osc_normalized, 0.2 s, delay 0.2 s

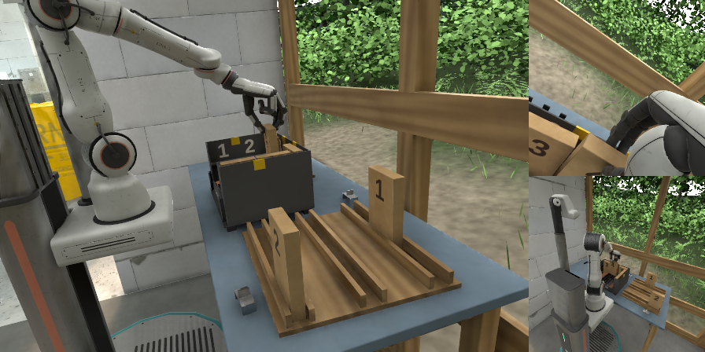R 557 148 271, 18 0 -98, 98 -13 18, 24, tips 20 43 176, 34 88 178, 9 89 178, -14 61 80, -31 60 73. Base. Camera 264 -945 475, 22 92 -32, 96 -26 -11

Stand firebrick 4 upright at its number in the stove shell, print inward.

[0.090, -0.014, -0.035, -0.009, -0.001, 0.044, 0.86, 0.000, 0.000, 0.000, 0.000, 0.000, 0.000, 0.000, 0.000, 0.000, 0.000, 0.000, 0.000, 0.000, 0.000, 0.000, 0.000, 0.000, 0.000]
